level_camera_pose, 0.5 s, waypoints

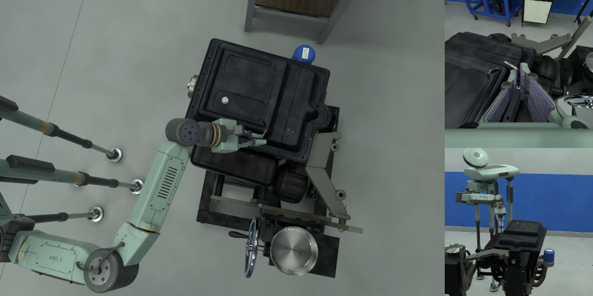R 100 856 171, 81 58 4, 4 0 -100, 4. Camera 1885, 0 99 17, 100 0 0
R525714293581558504504500400004

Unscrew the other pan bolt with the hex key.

R525714294566558452441500419000
